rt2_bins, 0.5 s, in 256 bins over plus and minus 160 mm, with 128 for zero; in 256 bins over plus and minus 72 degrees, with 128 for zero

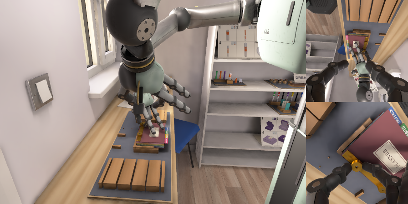R 568 -47 74, 0 1 -100, -76 65 0, 17, tips 0 -18 145, 23 94 136, 0 16 146, -23 90 139. L 522 214 272, -1 -57 -82, 100 -2 0, 30, tips 0 25 145, 23 -103 129, 0 -23 146, -23 -102 129. Base. Camera 473 642 455, 7 -92 -38, -100 -7 0

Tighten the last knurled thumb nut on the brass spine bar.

0 127 128 128 128 128 206 210 128 125 128 128 128 128 128 131 128 128 129 127 128 128 128 128 128 128 194 128 128 128 128 128 128 128 128 128 128 128 128 128 128 128
